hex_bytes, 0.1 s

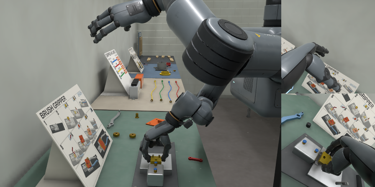R 54 446 891, 1 100 0, -100 1 6, 33, tips 17 22 123, 26 71 124, 6 71 124, -13 42 57. L -90 5 853, -48 55 68, 80 -4 60, 96, tips 17 13 122, 29 -106 123, 6 -107 125, -18 -107 121. Base. Camera 505, 0 23 97, 100 0 0

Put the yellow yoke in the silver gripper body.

7FF802821800800800CF8800800800800800800800800800800800800800800800800800800000800800800800800800800800800800800800800800800
